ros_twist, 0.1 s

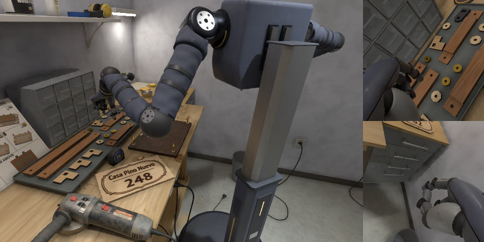R 449 -427 167, 0 0 -100, 98 20 0, 0, tips 33 78 94, 29 109 122, 5 40 64, -10 38 59, -22 37 54. L 336 510 193, 0 -5 -100, -91 -41 2, 49, tips 15 -3 124, 15 -91 126, 6 -44 74, -10 -40 66, -21 -39 59. Base. Camera -555 573 586, 81 -39 -45, -42 -91 4

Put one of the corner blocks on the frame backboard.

right_twist: {linear: {x: 0.000, y: 0.000, z: 0.000}, angular: {x: 0.00, y: 0.00, z: 0.00}}
right_gripper: {position: 0.000}
right_thumb: {thumb_x: 0.000, thumb_y: 0.000, thumb_z: 0.000}
right_index: {index_x: 0.000, index_y: 0.000, index_z: 0.000}
right_middle: {middle_x: 0.000, middle_y: 0.000, middle_z: 0.000}
right_ring: {ring_x: 0.000, ring_y: 0.000, ring_z: 0.000}
right_little: {little_x: 0.000, little_y: 0.000, little_z: 0.000}
left_twist: {linear: {x: -0.066, y: 0.133, z: -0.133}, angular: {x: 0.03, y: 0.04, z: 0.70}}
left_gripper: {position: 0.049}
left_thumb: {thumb_x: 0.000, thumb_y: 0.000, thumb_z: 0.000}
left_index: {index_x: 0.000, index_y: 0.000, index_z: 0.000}
left_middle: {middle_x: 0.000, middle_y: 0.000, middle_z: 0.000}
left_ring: {ring_x: 0.000, ring_y: 0.000, ring_z: 0.000}
left_little: {little_x: 0.000, little_y: 0.000, little_z: 0.000}
cmd_vel: {linear: {x: 0.000, y: 0.000}, angular: {z: 0.00}}
